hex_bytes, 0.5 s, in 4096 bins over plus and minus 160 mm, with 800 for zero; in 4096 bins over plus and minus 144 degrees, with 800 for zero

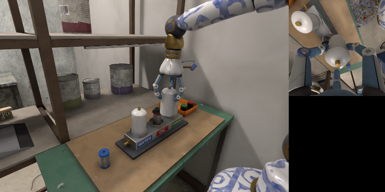R 105 233 572, -1 100 -1, -30 -1 -95, 52, tips 0 -32 146, 30 18 146, -30 18 146. Base. Camera 460, 1 38 92, 100 -3 0

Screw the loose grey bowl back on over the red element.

6556ED76F7FE803519BD0800800800800800800800800800800800800
